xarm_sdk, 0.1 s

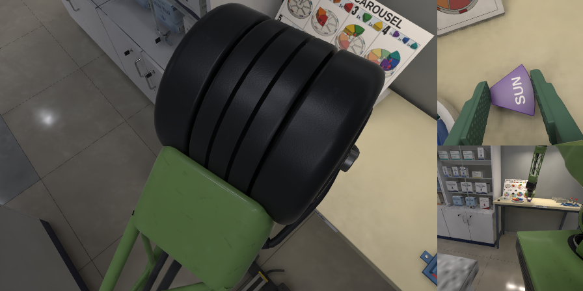R 955 -101 827, 63 -24 -74, -36 -93 0, 47. Base. Camera 469 -68 1596, 36 26 -90, 53 -84 -3
arm.set_servo_cartesian([955.3, -100.7, 826.9, 180.0, -42.4, -21.3])
arm.set_gripper_position(381)
base.move(0.0, 0.0, 0.0)

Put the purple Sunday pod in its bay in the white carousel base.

arm.set_servo_cartesian([953.2, -96.0, 849.9, 180.5, -42.8, -23.1])
arm.set_gripper_position(333)
base.move(-0.1, 0.0, 0.0)
